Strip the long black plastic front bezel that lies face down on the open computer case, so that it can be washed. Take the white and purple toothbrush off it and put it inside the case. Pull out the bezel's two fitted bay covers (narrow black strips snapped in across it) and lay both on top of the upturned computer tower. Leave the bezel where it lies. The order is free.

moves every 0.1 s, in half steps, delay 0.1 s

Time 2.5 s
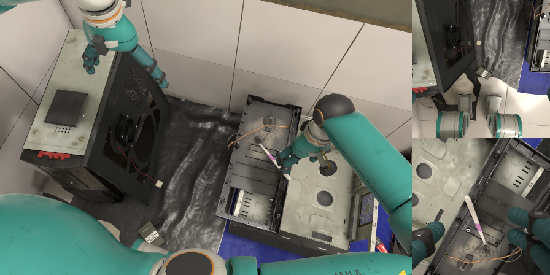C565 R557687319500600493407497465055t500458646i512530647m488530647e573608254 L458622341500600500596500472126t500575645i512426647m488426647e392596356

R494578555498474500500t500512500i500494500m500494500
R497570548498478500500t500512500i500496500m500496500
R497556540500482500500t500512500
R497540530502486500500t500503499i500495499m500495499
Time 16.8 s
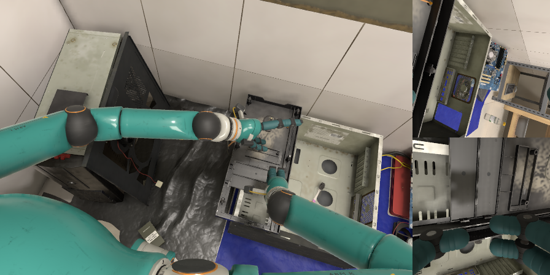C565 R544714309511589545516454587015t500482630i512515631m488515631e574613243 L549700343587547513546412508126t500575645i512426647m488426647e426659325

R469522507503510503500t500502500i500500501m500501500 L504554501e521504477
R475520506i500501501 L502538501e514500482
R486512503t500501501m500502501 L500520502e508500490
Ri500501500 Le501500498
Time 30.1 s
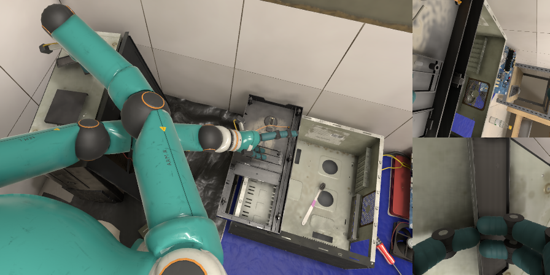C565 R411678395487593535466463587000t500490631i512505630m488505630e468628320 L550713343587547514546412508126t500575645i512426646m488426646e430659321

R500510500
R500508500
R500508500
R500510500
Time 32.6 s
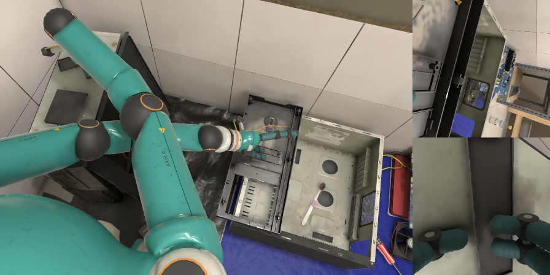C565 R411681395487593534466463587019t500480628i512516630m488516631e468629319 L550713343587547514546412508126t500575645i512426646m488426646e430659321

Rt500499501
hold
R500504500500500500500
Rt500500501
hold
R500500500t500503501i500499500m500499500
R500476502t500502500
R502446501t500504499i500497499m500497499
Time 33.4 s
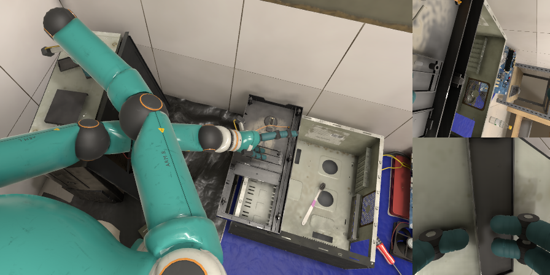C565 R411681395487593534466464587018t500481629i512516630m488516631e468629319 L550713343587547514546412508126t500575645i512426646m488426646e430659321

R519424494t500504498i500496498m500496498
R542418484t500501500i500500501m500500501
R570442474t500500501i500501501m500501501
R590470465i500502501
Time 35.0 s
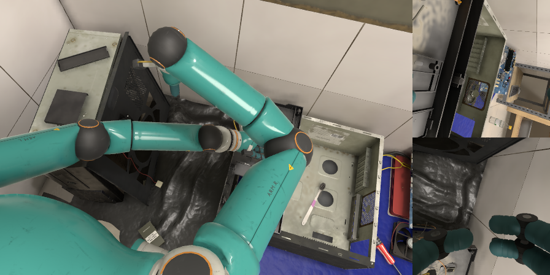C565 R481661367497591542492458591013t500484629i512515631m488515631e539638305 L550713343587547514546412508126t500575645i512426646m488426646e430659321

R599500457502516500500e572494428
R600502454502516500500e570490420
R597506451502516500500e566486413 L500500502
R592508446502516500500
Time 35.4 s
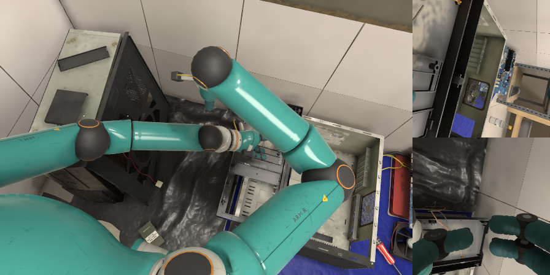C565 R503661357502590543502457590013t500484629i512515631m488515631e556637289 L550713343587547514546412508126t500575645i512426646m488426646e430660321

R586514439502516500500 L501500504
R583522434502516500500 L501500504
R576528429502516500500e541468386 L501500504
R565530427502514500500 L501500504
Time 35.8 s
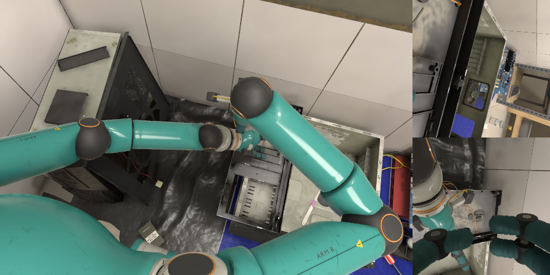C565 R523664344507589545513455588013t500484629i512515631m488515631e569632266 L550713344587547514546412508126t500575645i512426646m488426646e431659321

R549528437502512500500
R535524449502508500500 L500500502
R529524456500508500500
R525524457500506500500e502464446 L500500502
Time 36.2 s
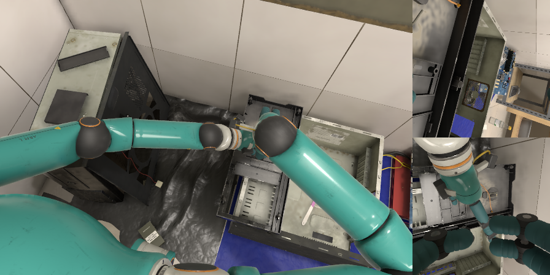C565 R535670329511588546520453586013t500484629i512515631m488515631e574618242 L550713344587547514546412508126t500575645i512426646m488426646e431658321

R526532453500504500500e497518435 L500500502
R532548443e488572414
R536564442
R528584452500502498500
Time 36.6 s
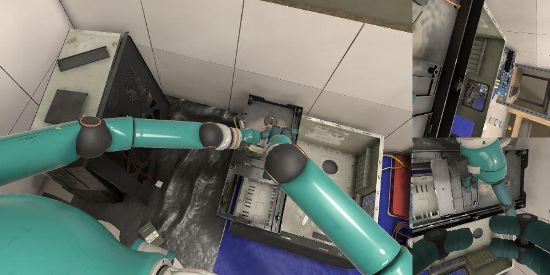C565 R540679318511588546522453585013t500484629i512515631m488515631e572628225 L550713344587547514546412508126t500575645i512426646m488426646e431657321

R514598472
R501606494
R494604510
R490594517
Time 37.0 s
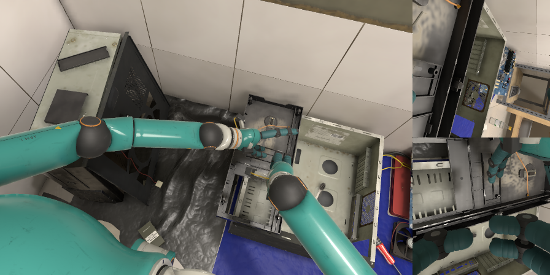C565 R543698313512588545522453585013t500484629i512515631m488515631e569637220 L550713344587547514546412508126t500575645i512426646m488426646e431657321

R487580515
R488564511
R494546508
R497524505
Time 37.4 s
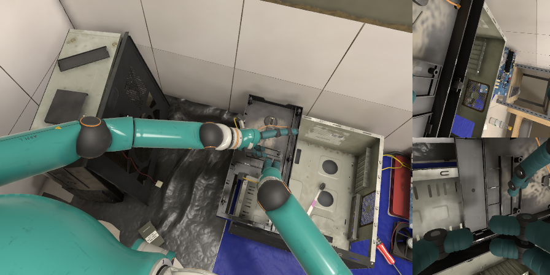C565 R541716317512588545522453585013t500484629i512515631m488515631e565650223 L550713344587547514546412508126t500575645i512426646m488426646e431657321

hold
hold
hold
hold
R500526508 L500504500
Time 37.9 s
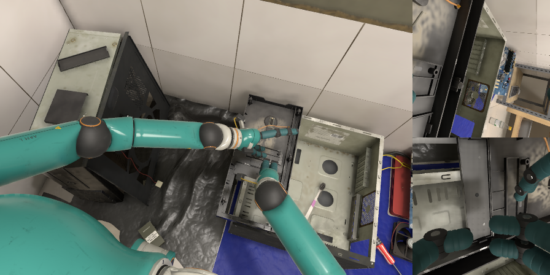C565 R541719317512588546522453585013t500484629i512515631m488515631e563653223 L550713344587547514546412508126t500575645i512426646m488426646e431657321

R498552519498500500500 L500510500
R498564517 L502512500
R496560511 L502510500
R497548507 L500508500
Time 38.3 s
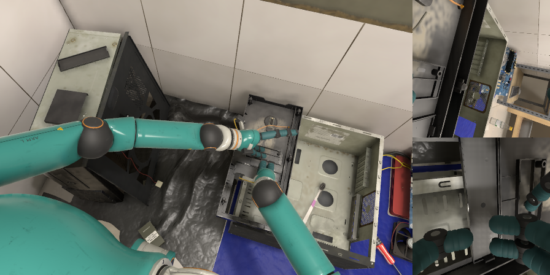C565 R540731320512589545522454586013t500484629i512515631m488515631e559661226 L550715345587547514546412508126t500575645i512426646m488426647e433656320

R499534502 L500506500
R500516500
hold
hold
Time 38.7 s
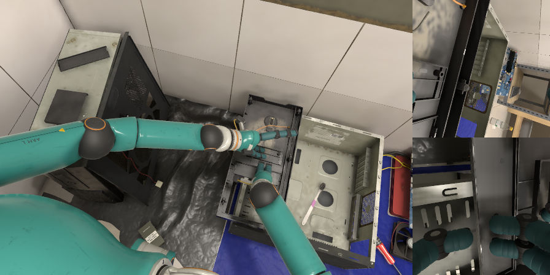C565 R540736321512589545522453586013t500484629i512515631m488515631e557664227 L550715345587547514546412508126t500575645i512427647m488426647e434656320

hold
R500502500 Li500499500
R500504500
R500506500
R500506500
R500506500
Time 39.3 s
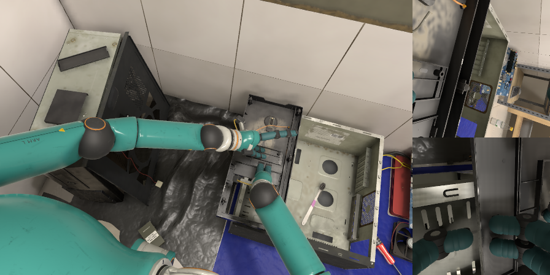C565 R540737321512589545522453586013t500484629i512515631m488515631e557664227 L550715345587547514546412508126t500575645i512427647m488426647e434656320

R500504500
R500500500
Li500498499
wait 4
Rt500502500i500498500m500499500
R502500501500500502500t500505500i500495500m500495500
R503500505502500501500 L500502500
R501502506t500504500i500495500m500495500
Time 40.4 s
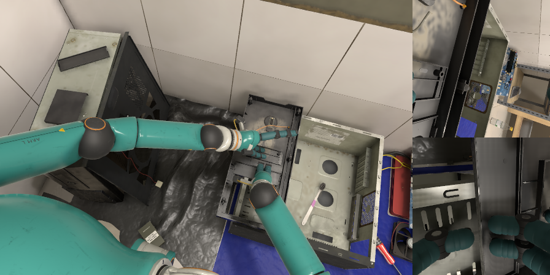C565 R540737321512588545523453585008t500487629i512512631m488513630e557664227 L550715345587547514546412508126t500575645i512427647m488426647e434656320

Rt500503500i500495500m500495500 L500504500i500497499
Rt500498500i500495500m500495500
R500502500i500495500m500495500
Rm500495500
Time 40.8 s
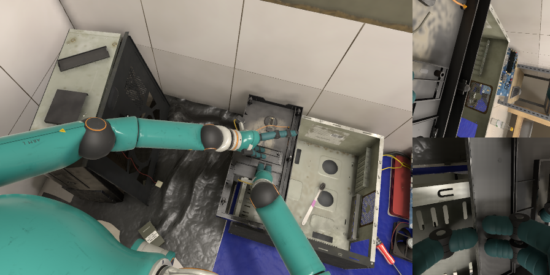C565 R540736322512588546523453585004t500488630i512509631m488509631e557664227 L550716345587547514546412507126t500575645i512427647m488426647e435655320

Rt500505498i500498499m500498499
R500504498 Li500496498
Ri500498499
R500502500t500504498m500498499
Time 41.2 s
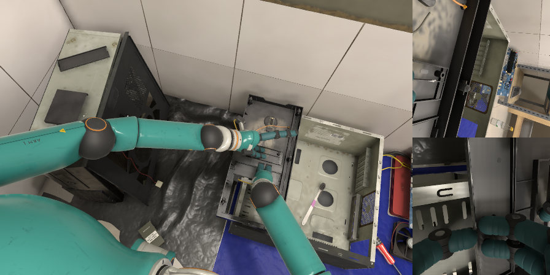C565 R541736322512588546523453585001t500488629i512506630m488507630e557664227 L550716345587547514546412507126t500575645i512427647m488426647e435655320

Ri500498499 L500502498i500495498
hold
hold
R500500502 L500504500
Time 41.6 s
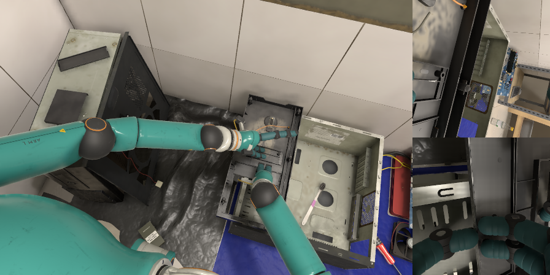C565 R541736322512588546523453585000t500489629i512506630m488506629e557664227 L550716345587547514546412507126t500575646i512427647m488426647e434655320

R500496502
R500492502 L500504498i500494498
R500490502t500504498 L500504498
R500486502i500499500 L500506498i500493497
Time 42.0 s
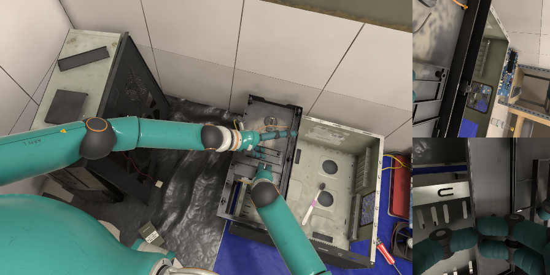C565 R541736322512588546523453585000t500488630i512505629m488505629e557664227 L550716345587547514546412507126t500575646i512428648m488426647e435655320

R500484502t500505497i500499500m500499500 Li500492496
R499482502i500499500 Li500491496
Rt500505497i500499500m500499500
R502510500 L500504500500500498500i500494497
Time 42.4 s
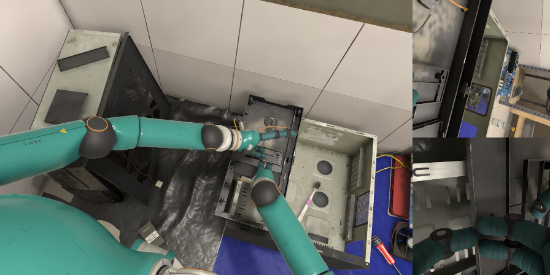C565 R540732322512588546522452585000t500489630i512505630m488505630e558663227 L550716345587547514547412507126t500575646i512425646m488428647e435654320

Rt500505497i500498499m500498499 Li500497499
R500504498i500497499m500497499
Rt500504497i500498499m500498499
Li500498499
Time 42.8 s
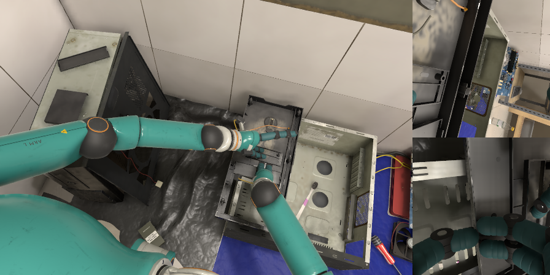C565 R540734322512588546523453585000t500489630i512504629m488505629e557663227 L550716345587547514546412507126t500575646i512425646m488426647e436654320

Li500499499
hold
hold
Li500499500
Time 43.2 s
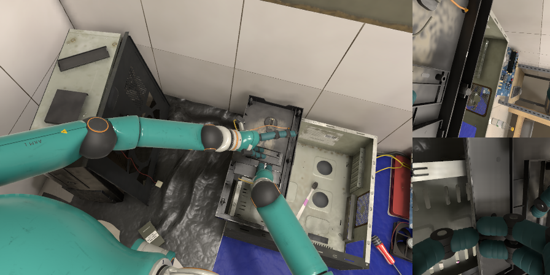C565 R540734322512588546523453585000t500489630i512504629m488505629e558663227 L550716345587547514546412507126t500575645i512425646m488426647e436654320

hold
hold
hold
Li500499500
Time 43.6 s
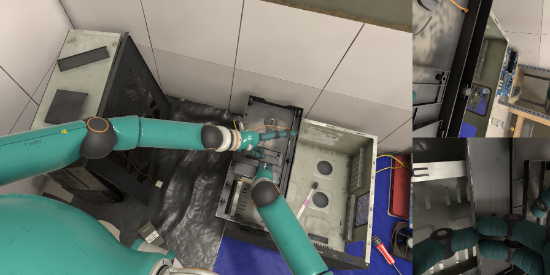C565 R540734322512588546523453585000t500489630i512504629m488505629e558663227 L550716345587547514546412507126t500575645i512425646m488426647e436654320

Li500499500
Li500500499
Li500500499
Li500501500
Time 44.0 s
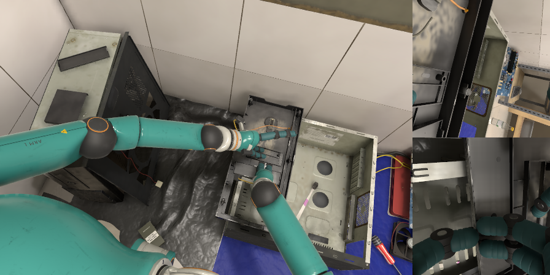C565 R540734322512588546523453585000t500489630i512504629m488505629e558663227 L550716345587547514546412507126t500575645i512426646m488426647e436654320

hold
hold
hold
hold
hold
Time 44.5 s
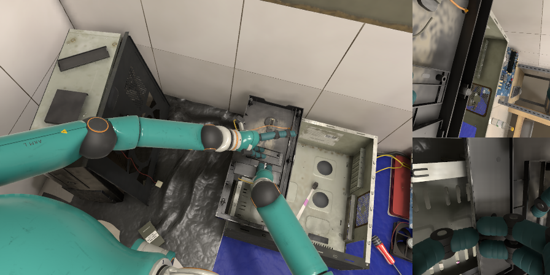C565 R540734322512588546523453585000t500489630i512504629m488505629e558663227 L550716345587547514546412507126t500575645i512426646m488426647e435654320

hold
R499480496 L500498500
R498458490 L500492500
R496440474t500504498 L500490500
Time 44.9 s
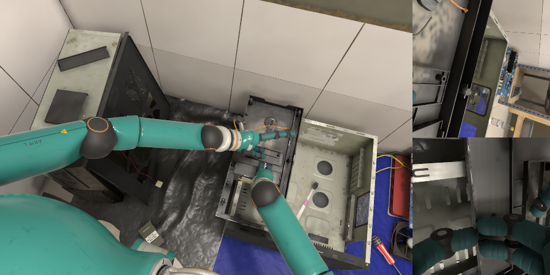C565 R540732321512588546523453585000t500489630i512504629m488505629e558662226 L550716345587547514546411507126t500575645i512426646m488426647e435654320

R494430458 L500488502
R500416457 L500488500
R509402467t500504497 L500490500
R515396474e535406484 L500494502
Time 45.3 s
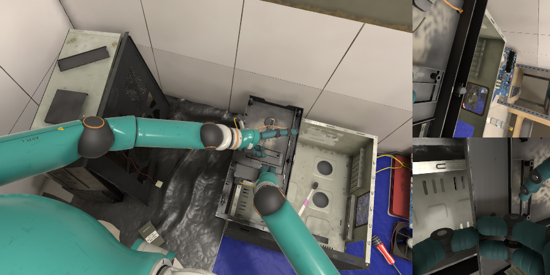C565 R540717314511588546523453585000t500489631i512504629m488505629e563651220 L550714345587547514546412507126t500575645i512426646m488426647e433656321

R514396480t500505496m500498499
R508394490t500506496i500497499m500497499 L500498500
R501396504
R490404527
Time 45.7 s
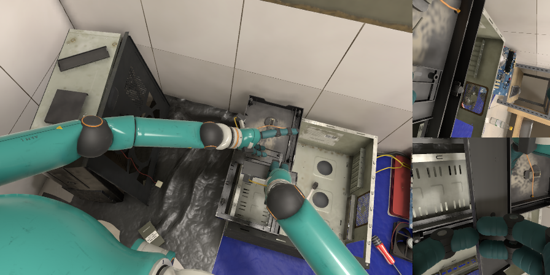C565 R542694310511588546523453585000t500489631i512504629m488505629e569632217 L550713345587547514546412507126t500575645i512426646m488426647e432656321

R479416544
R478440546m500498499e520444569
R481468535e513448555 L498500500
R485480532500498500500e505450550
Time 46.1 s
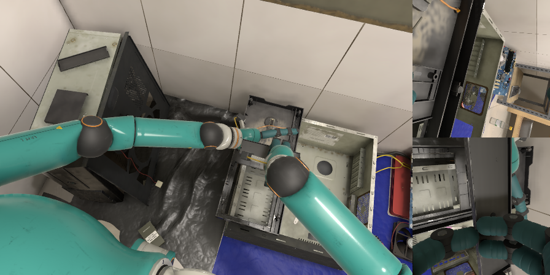C565 R538676317512588546523453585000t500489631i512504629m488505629e573621228 L550713345587547514546412507126t500575645i512426646m488426647e432657321

R484482530i500498499e505446548
R482482531e500458543 Le498502499
R483482533500498502500e501490541 Le499502496
R482480537500496502500
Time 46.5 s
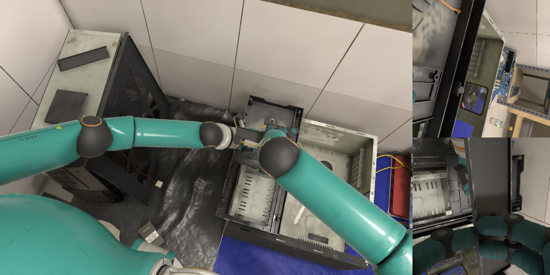C565 R535672323512588545522453585000t500489631i512504629m488505629e574610239 L550713345587547514546412507126t500575645i512426646m488426647e432657321

R478480538500492500500
R476480538500490500500
R477478540498492500500
R463472554498490500500
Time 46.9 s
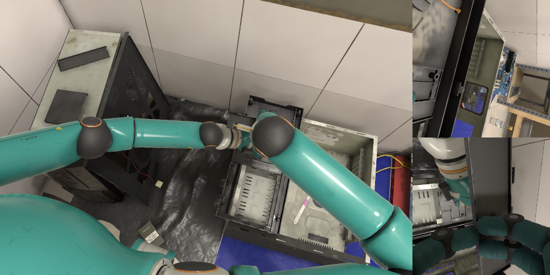C565 R531667331510588546519453586000t500489631i512504629m488505629e574619248 L550713345587547514546412507126t500575645i512426646m488426647e432657321

R444466570498484500500
R431466574498482499500
R421472568498484499500
R414478561498484499500
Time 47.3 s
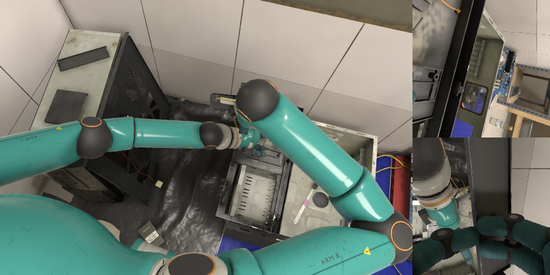C565 R518660347505590544509456589000t500489631i512504629m488505629e565632276 L550713345587547514546412507126t500575645i512426646m488426647e432657321

R408484554498482499500
R404492547498482500500
R402498539498484500500
R400502531498484500500
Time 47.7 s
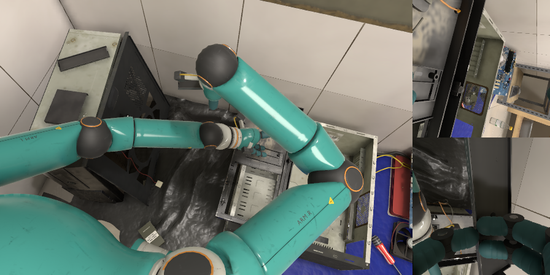C565 R500657357500590543498457590000t500489631i512504629m488505629e554635292 L550713345587547514546412507126t500575645i512426646m488426647e432657321

R396504530498484500500
R396506528498484500500
R398506528498484500500
R397506526496482501500
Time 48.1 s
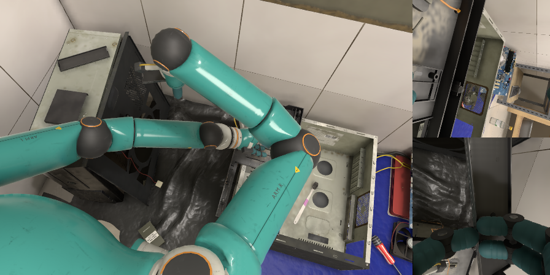C565 R474659365495592540486460590000t500489631i512504629m488505629e534637310 L550713345587547514546412507126t500575645i512426646m488426647e432657321

R398506528496482501500
R398506528498484500500
R398506528498484500500
R396506528498484500500e417484530
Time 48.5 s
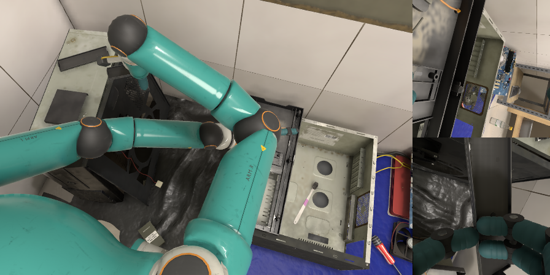C565 R452660371490593536474462589000t500489631i512504629m488505629e515635318 L550713345587547514546412507126t500575645i512426646m488426647e432657321

R397508526498484500500e416478526
R395508526
R398510528500496502500
R405524524
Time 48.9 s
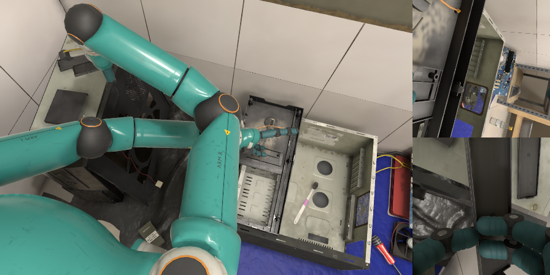C565 R432661376487593534467464587000t500489631i512504629m488505629e500631322 L550713345587547514546412507126t500575645i512426646m488426647e432657321

R419538521
R444550515
R467558510
R486552503
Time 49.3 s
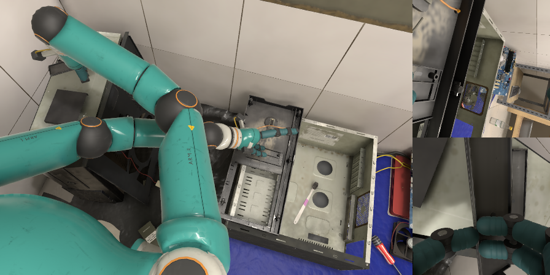C565 R414669381487593534466464587000t500489631i512504629m488505629e483631322 L550713345587547514546412507126t500575645i512426646m488426647e432657321

R496538501
R500520500
hold
hold
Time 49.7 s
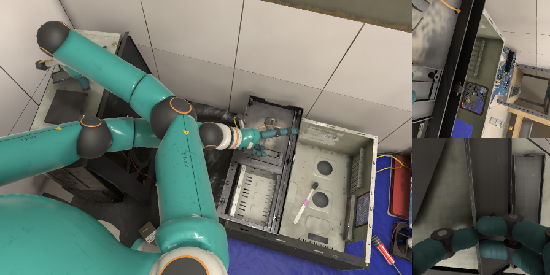C565 R412678382487593534466464587000t500489631i512504629m488505629e481635321 L550713345587547514546412507126t500575645i512426646m488426647e432657321

hold
hold
R500504500
R500508500
R500510500
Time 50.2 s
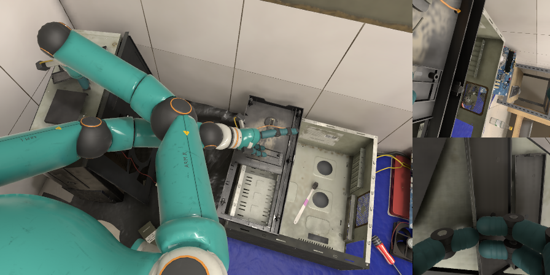C565 R412678382486593534466463587000t500489631i512504629m488505629e481636321 L550713345587547514546412507126t500575645i512426646m488426647e432657321

R500508500
R502508500
R502510500
R500510500
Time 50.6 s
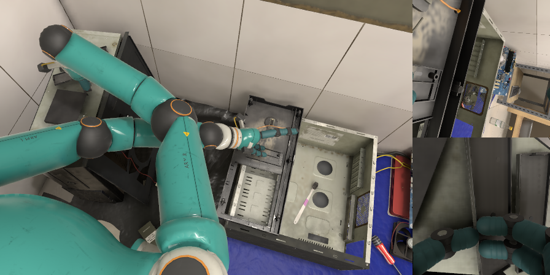C565 R413680382486593534466463587000t500489631i512504629m488505629e481636320 L550713345587547514546412507126t500575645i512426646m488426647e432657321

R500496500
R500492500
hold
hold
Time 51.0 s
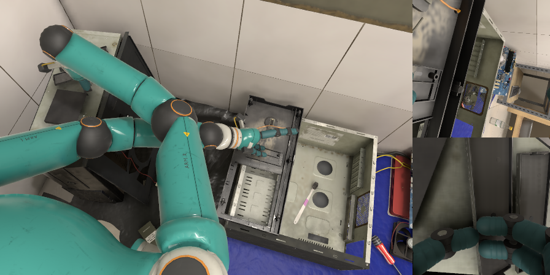C565 R413680382486593534466463587000t500489631i512504629m488505629e481637320 L550713345587547514546412507126t500575645i512426646m488426647e432657321

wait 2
Rt500504497i500499500m500499500
R500498500t500501500i500499500m500499500
Rt500499500i500501500m500501500
Rt500497500i500503500m500503500
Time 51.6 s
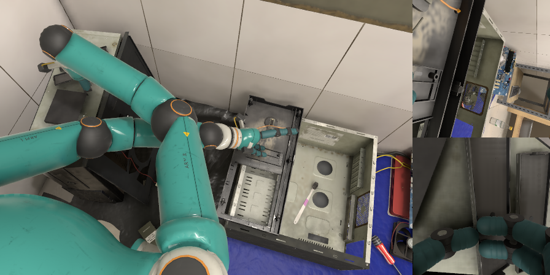C565 R413680382486593534466463587000t500489631i512505630m488505629e481637320 L550713345587547514546412507126t500575645i512426646m488426647e432657321

Rt500496500i500504500m500504500
Rt500494499i500508500m500508500
Rt500495499i500508501m500508501
Rt500497499i500507501
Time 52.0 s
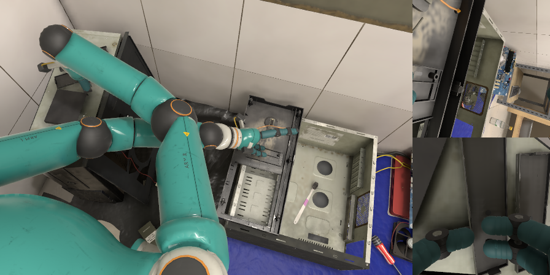C565 R413680382486593534466463587011t500483630i512511630m488512629e481636320 L550713345587547514546412507126t500575645i512426646m488426647e432657321

Rt500499499m500504501
Rt500501500
R500484500t500492501i500509501m500509501 L500490500500500498500
R502462500t500488501i500513500m500513500 L502478500501500496500
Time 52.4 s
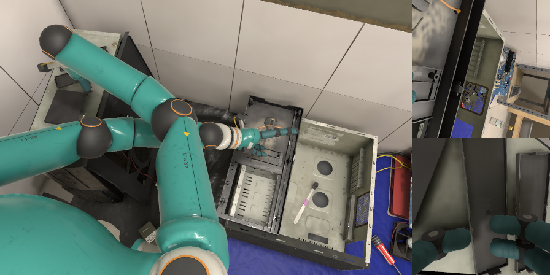C565 R413678382487593534466463587018t500481630i512517631m488517630e481636320 L550712345588546514546411507126t500575645i512426646m488426647e431658321

R508440500m500511500 L502466500502500491500
R516424498 L502456500502500489500
R528420496t500498500 L502450501501498487500
R540424497t500500499 L502448501501498487500
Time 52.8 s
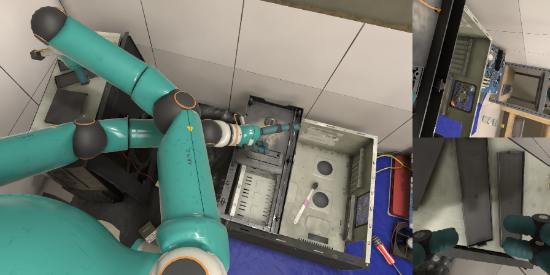C565 R415665381486593534466463587039t500471630i512527630m488527631e483631322 L551705345590541514540409506126t500575645i512426646m488426647e428660322

R544436496 L502452501501500487500
R542450496500500498500 L502458501502500489500
R538464495e530480505 L500468502502500491500
R530474497 L500476502501500494500
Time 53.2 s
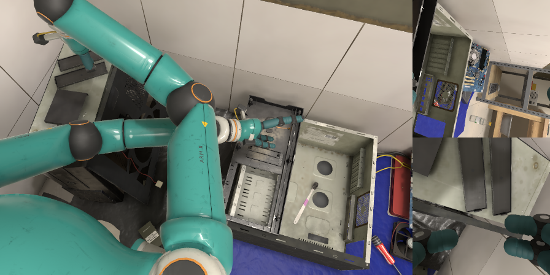C565 R424652380487593534466463587039t500471629i512528630m488527631e490626324 L551694345593533515533406505126t500575645i512426646m488426647e424663322

R516486498 L500486500
R506496501 L502494500
hold
R500500500
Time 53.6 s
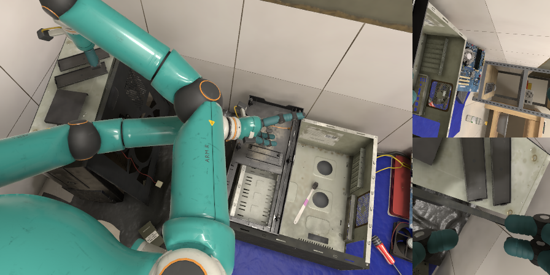C565 R428650380487593534466463587039t500471629i512528630m488527631e494624324 L551692345594531515531405505126t500575645i512426646m488426647e424664323

hold
hold
hold
hold
